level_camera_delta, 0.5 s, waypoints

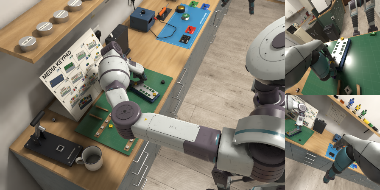R 486 692 1161, 0 100 0, -86 0 51, 119, tips 21 -14 152, 30 130 154, 6 130 155. L -29 1056 973, 1 100 0, -99 1 -10, 2, tips 26 -42 132, 27 -73 135, 9 -55 79. Camera 1097, 1 77 64, 100 -1 0

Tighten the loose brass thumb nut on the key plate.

R500500500t500500500i500500500 L500501500499500500503t500501500i500499500m500499499
